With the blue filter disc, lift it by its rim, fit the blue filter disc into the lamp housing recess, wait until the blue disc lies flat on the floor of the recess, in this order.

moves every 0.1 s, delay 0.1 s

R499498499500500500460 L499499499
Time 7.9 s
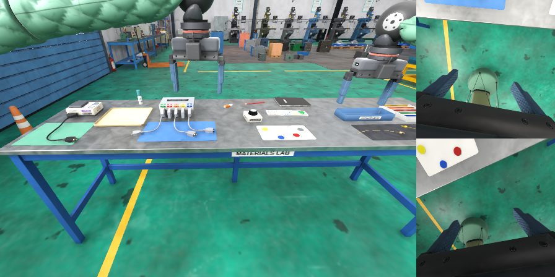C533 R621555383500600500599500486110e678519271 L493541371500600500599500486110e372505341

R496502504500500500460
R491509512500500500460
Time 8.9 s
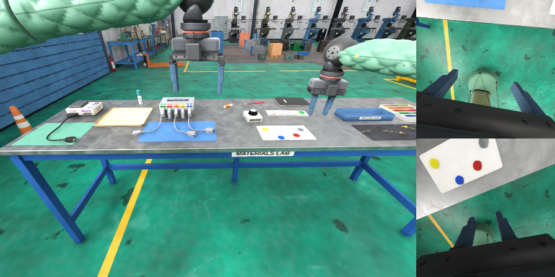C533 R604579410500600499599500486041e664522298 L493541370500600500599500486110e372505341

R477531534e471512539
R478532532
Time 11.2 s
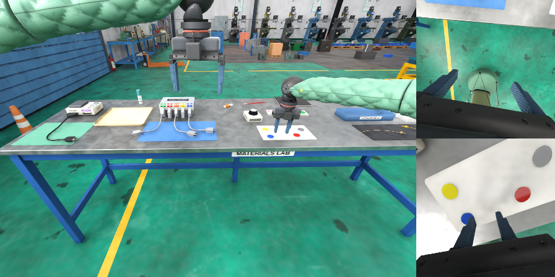C533 R584612433500600500599500486041e644536323 L493541370500600500599500486110e372505341

R472503504
R481502502
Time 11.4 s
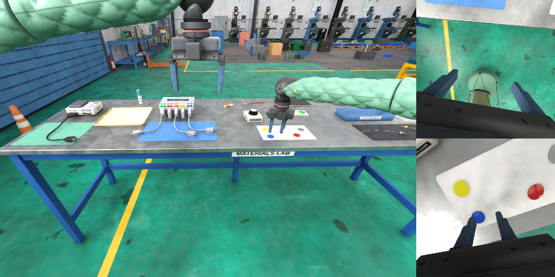C533 R578613434500600500599500486041e641536325 L493541370500600500599500486110e372505341

hold
hold
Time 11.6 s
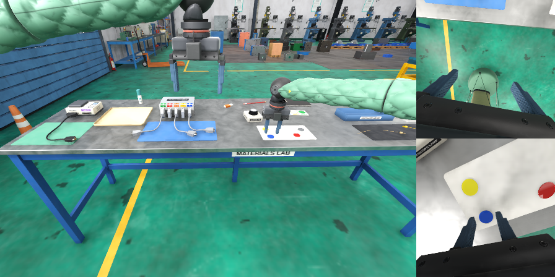C533 R577613434500600500599500486041e640536326 L493541370500600500599500486110e372505340

hold
R500499499
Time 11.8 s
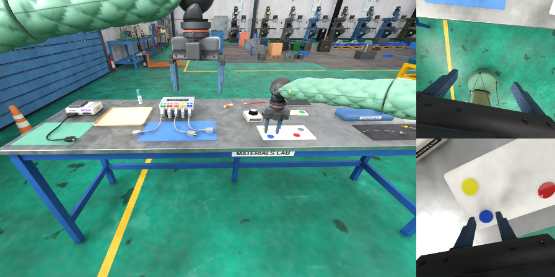C533 R577613434500600500599500486041e640536326 L493541370500600500599500486110e372505341

hold
hold
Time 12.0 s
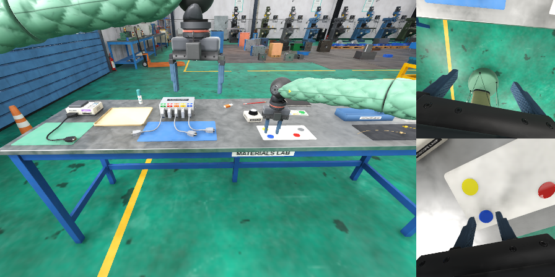C533 R577613435500600500599500486041e640537326 L493541370500600500599500486110e372505341

R500499499
hold
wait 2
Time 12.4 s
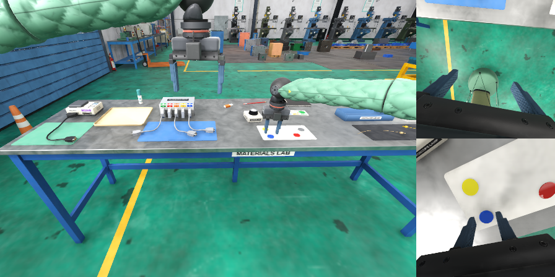C533 R577614435500600500599500486041e640537326 L493541370500600500599500486110e372505341

R500505499
R500512499
R500513499e492508507
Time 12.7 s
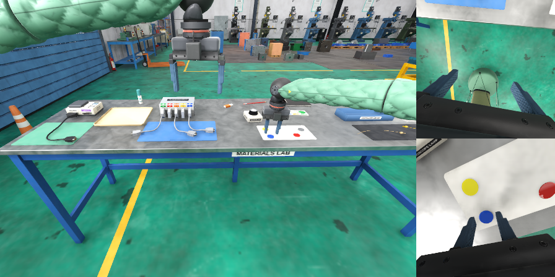C533 R577615435500600500599500486041e640538326 L493541370500600500599500486110e372505341

R500508499e492506507
hold
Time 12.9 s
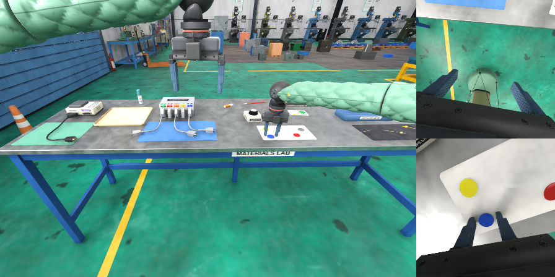C533 R577618435500600500599500486041e640537326 L493541370500600500599500486110e372505341

R500502498500500500493
hold
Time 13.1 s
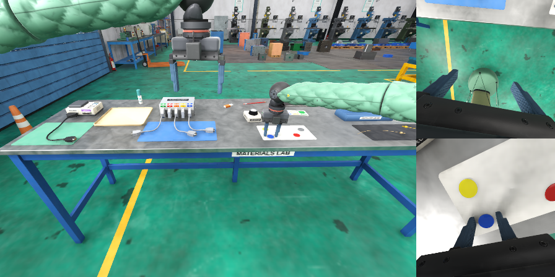C533 R577618435500600500599500486041e640538326 L493541370500600500599500486110e372505341

R500502498500500500500
hold
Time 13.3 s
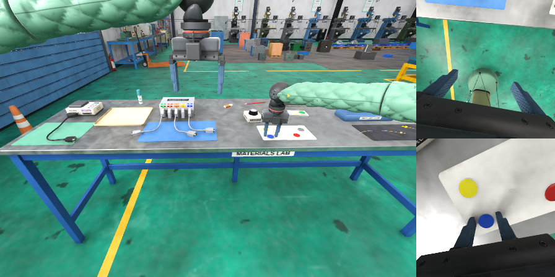C533 R577618435500600500599500486034e640538326 L493541370500600500599500486110e372505341

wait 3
R499502499500500500497
R499502499500500500493
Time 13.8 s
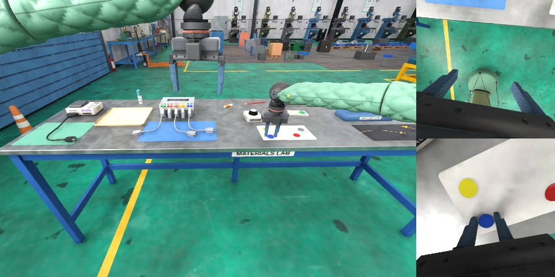C533 R577618435500600500599500486034e640538327 L493541370500600500599500486110e372505341

hold
R500502498
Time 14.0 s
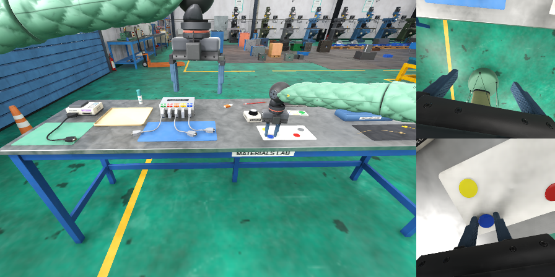C533 R577618435500600500599500486031e639538327 L493541370500600500599500486110e372505341

hold
R500502498500500500495
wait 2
R499492500502500500500
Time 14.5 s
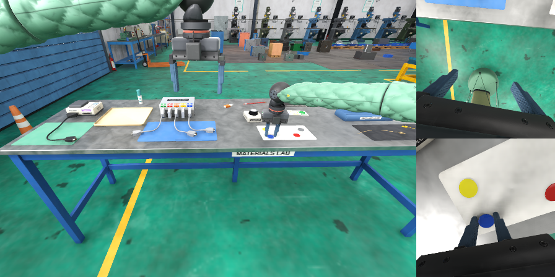C533 R577618435500600500599500486031e640538326 L493541370500600500599500486110e372505341

R498480502504500499500
R497462506505500499500
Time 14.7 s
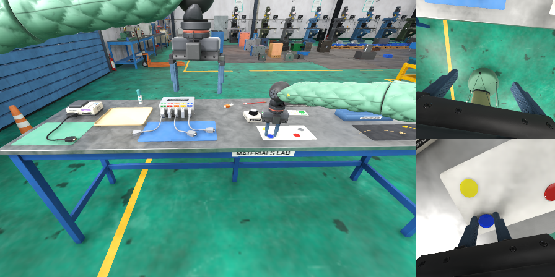C533 R577615435500600503599500486031e640536326 L493541370500600500599500486110e372505341

R494450510505500499500
R490450517504500500500
